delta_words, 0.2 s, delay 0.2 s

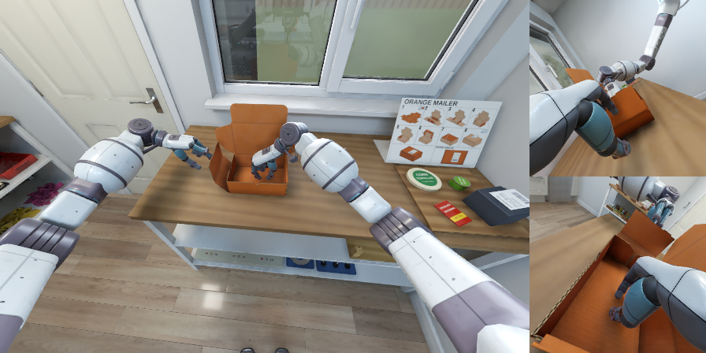R -6 598 540, 1 100 0, -100 1 8, 10, tips 22 36 153, 24 77 153, 9 54 91. L -257 516 548, 54 84 -4, -84 55 4, 44, tips 22 -14 154, 22 -101 156, 8 -55 90. Base. Head 0 48. Camera 620, 0 74 67, 100 0 0

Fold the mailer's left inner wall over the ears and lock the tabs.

R right 1 down 16 tipleft 1 open 5t499498501i499505502m500500499 L right 57 up 3 near 2 tipnear 1 tipright 7 close 6t500491499i498504498m500500503
